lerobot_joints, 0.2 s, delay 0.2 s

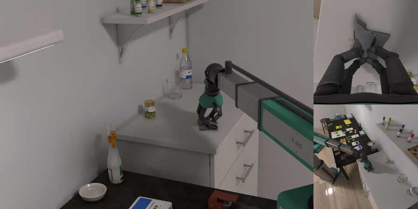R joints 95 156 156 0 -70 -90, -18 -873 882, -2 -34 -94, 100 -8 0, 1, tips 18 -7 144, 18 10 144, -18 7 148, -18 -6 148. Torso joints 782. Camera 689 658 1579, -28 -89 -34, -95 32 -6
{"j1.pos": 94.5, "j2.pos": 155.6, "j3.pos": 155.6, "j4.pos": 0.1, "j5.pos": -69.9, "j6.pos": -90.0, "grip.pos": 1, "thumb_x.pos": 18.4, "thumb_y.pos": -7.1, "thumb_z.pos": 144.1, "index_x.pos": 18.4, "index_y.pos": 9.6, "index_z.pos": 144.2, "middle_x.pos": -18.4, "middle_y.pos": 7.3, "middle_z.pos": 148.0, "ring_x.pos": -18.4, "ring_y.pos": -6.3, "ring_z.pos": 147.6, "t1.pos": 782.3}

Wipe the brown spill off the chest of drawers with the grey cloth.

{"j1.pos": 91.9, "j2.pos": 164.2, "j3.pos": 164.2, "j4.pos": 0.0, "j5.pos": -69.9, "j6.pos": -90.0, "grip.pos": 0, "thumb_x.pos": 18.3, "thumb_y.pos": 18.7, "thumb_z.pos": 127.7, "index_x.pos": 18.4, "index_y.pos": -27.7, "index_z.pos": 118.7, "middle_x.pos": -18.4, "middle_y.pos": -38.6, "middle_z.pos": 111.1, "ring_x.pos": -18.4, "ring_y.pos": 38.6, "ring_z.pos": 111.0, "t1.pos": 782.1}
